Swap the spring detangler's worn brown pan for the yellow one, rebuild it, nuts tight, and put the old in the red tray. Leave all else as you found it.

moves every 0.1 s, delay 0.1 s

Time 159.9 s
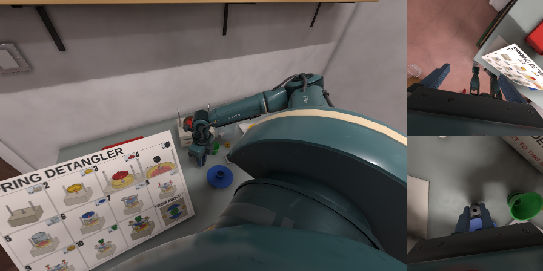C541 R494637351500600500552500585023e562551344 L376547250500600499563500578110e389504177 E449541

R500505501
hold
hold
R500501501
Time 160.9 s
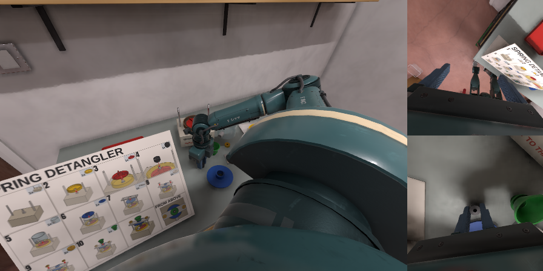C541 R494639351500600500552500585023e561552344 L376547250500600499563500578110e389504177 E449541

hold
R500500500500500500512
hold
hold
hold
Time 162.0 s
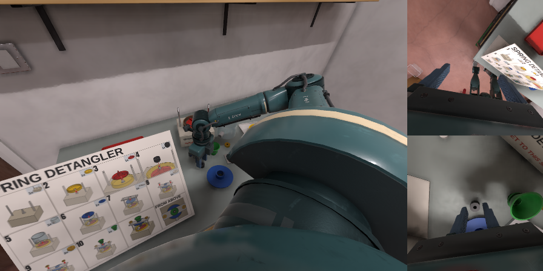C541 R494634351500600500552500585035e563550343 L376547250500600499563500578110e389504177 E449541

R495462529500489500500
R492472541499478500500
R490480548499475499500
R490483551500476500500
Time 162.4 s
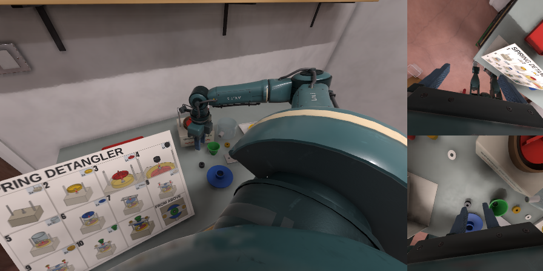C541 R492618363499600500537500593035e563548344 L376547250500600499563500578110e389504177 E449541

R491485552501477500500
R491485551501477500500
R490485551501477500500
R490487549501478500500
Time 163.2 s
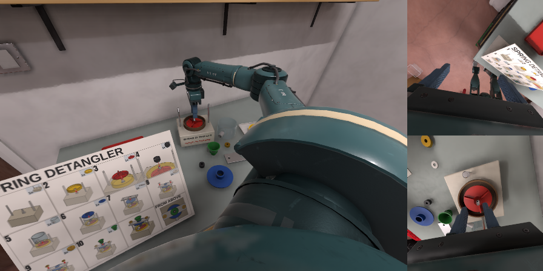C541 R485609402500600499477501597035e539548351 L376547250500600499563500578110e389504177 E449541

hold
hold
hold
hold
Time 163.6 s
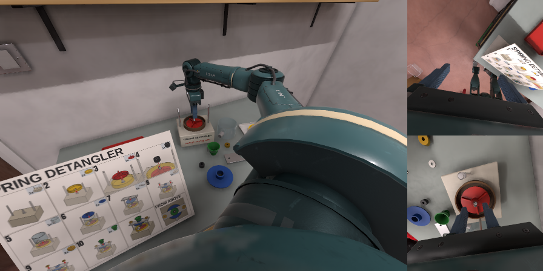C541 R484610403500600500476500597035e538549351 L376547250500600499563500578110e389504177 E449541

hold
R500507500
R501515501
R501517501
R500514500
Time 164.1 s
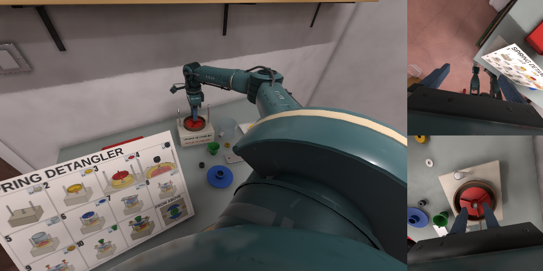C541 R485614403500600500476500597035e538550351 L376547250500600499563500578110e389504177 E449541

R500510499
R500507500
R500504501
hold
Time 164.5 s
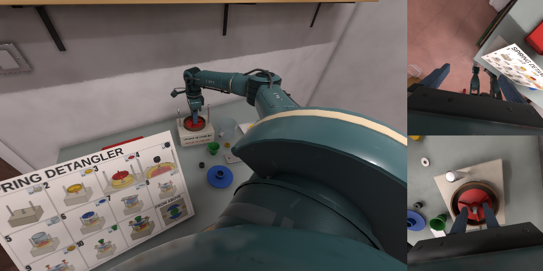C541 R485618403500600500476500597035e537552351 L376547250500600499563500578110e389504177 E449541

hold
R500500499500500500481
hold
R500500500
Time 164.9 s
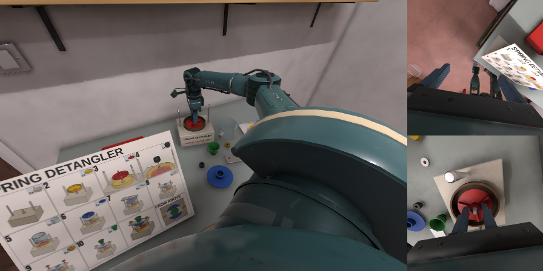C541 R485618403500600500476500597025e537552351 L376547250500600499563500578110e389504177 E449541

hold
hold
R500500500500500500493
R500500500500500500504
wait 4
R500489500
R500477500
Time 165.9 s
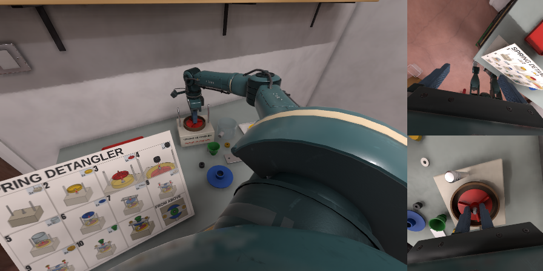C541 R485618403500600500476500597021e537552351 L376547250500600499563500578110e389504177 E449541

R500469500
R500466499
R500466494
R500470486
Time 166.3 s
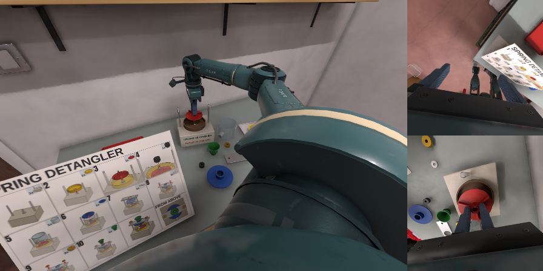C541 R484604403500600500476500597021e539548351 L376547250500600499563500578110e389504177 E449541

R499483471
R498498458
R498511453
R498520454
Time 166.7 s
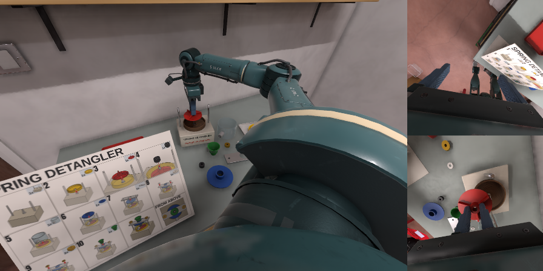C541 R484599389500600501476499597021e547546350 L376547250500600499563500578110e389504177 E449541

R498526457499501500500
R498531460
R498537469
R499544480500500500500
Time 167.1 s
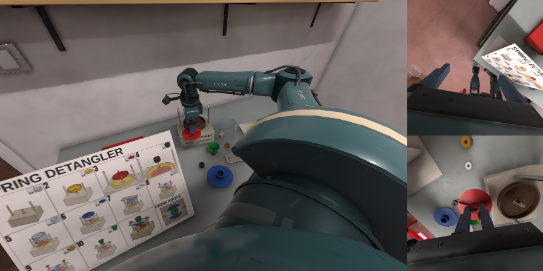C541 R483611371500600500477500597021e554548348 L376547250500600499563500578110e389504177 E449541

R499548490
R499548497500500500500e492509502
R500541500
R500530501
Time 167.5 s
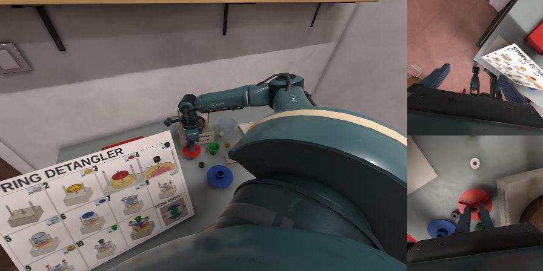C541 R483631366500600500477500597021e552552348 L376547249500600499563500578110e389504177 E449541

R500519500
R500510500
R500504500
hold
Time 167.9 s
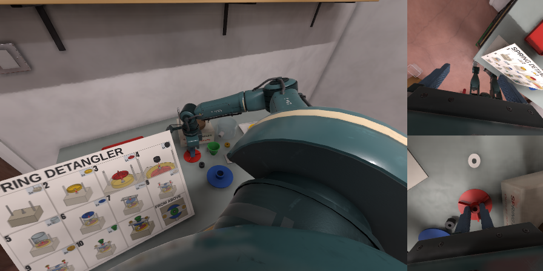C541 R483638367500600500477500597021e550555348 L376547250500600499563500578110e389504177 E449541

hold
R500500500500500500513
R500499500
hold
hold
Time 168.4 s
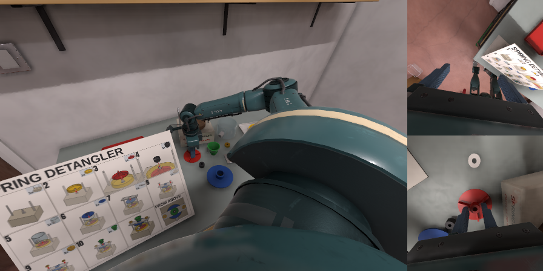C541 R483638367500600500477500597034e550555348 L376547250500600499563500578110e389504177 E449541

hold
R500488500
R500476501
R501465505
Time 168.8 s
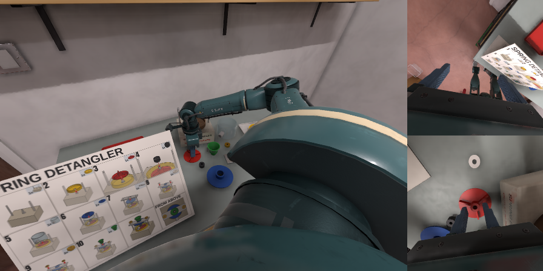C541 R483635367500600500477500597034e550554348 L376547250500600499563500578110e389504177 E449541

R503459511500500500484
R505461523
R507468533
R508474538
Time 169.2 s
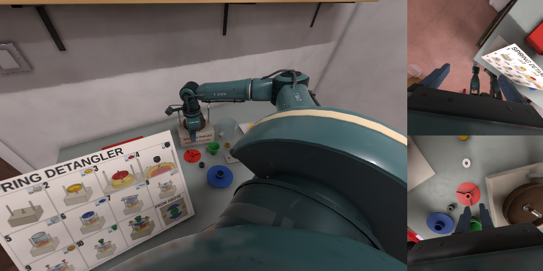C541 R484618374500600501477499597018e553550348 L376547250500600499563500578110e389504177 E449541

R508480539
R506492530
R504503519
R501505509500499500500
